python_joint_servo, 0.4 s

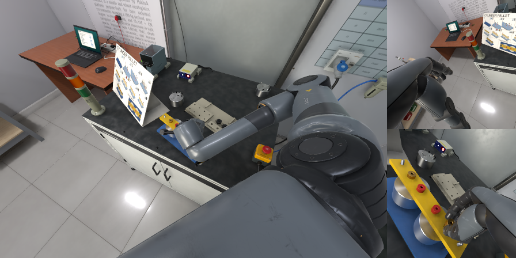R joints 46 68 -86 137 21 -99 134, 433 -203 121, 4 -2 -100, 70 -71 4, 11, tips 17 33 124, 25 60 125, 6 61 124, -14 43 56. L joints -1 92 48 121 97 -98 32, 429 392 552, 0 0 -100, -100 0 0, 96, tips 17 13 122, 29 -106 123, 6 -107 125, -18 -107 121. Torso joints 810. Base. Head -28 54. Camera 114 -35 674, 51 -28 -81, -48 -88 0
right.servo_j([0.805, 1.180, -1.500, 2.385, 0.363, -1.721, 2.332])
right.gripper.move(0.011)
right.move_thumb(0.017, 0.033, 0.124)
right.move_index(0.025, 0.060, 0.125)
right.move_middle(0.006, 0.061, 0.124)
right.move_ring(-0.014, 0.043, 0.056)
left.servo_j([-0.012, 1.606, 0.840, 2.104, 1.690, -1.712, 0.563])
left.gripper.move(0.096)
left.move_thumb(0.017, 0.013, 0.122)
left.move_index(0.029, -0.106, 0.123)
left.move_middle(0.006, -0.107, 0.125)
left.move_ring(-0.018, -0.107, 0.121)
torso.move(0.810)
base.move(0.000, 0.000, 0.000)
head.move(-0.495, 0.947)

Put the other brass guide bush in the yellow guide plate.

right.servo_j([0.801, 1.174, -1.504, 2.374, 0.356, -1.715, 2.332])
right.gripper.move(0.000)
right.move_thumb(0.018, 0.044, 0.120)
right.move_index(0.025, 0.055, 0.123)
right.move_middle(0.006, 0.055, 0.123)
right.move_ring(-0.013, 0.043, 0.056)
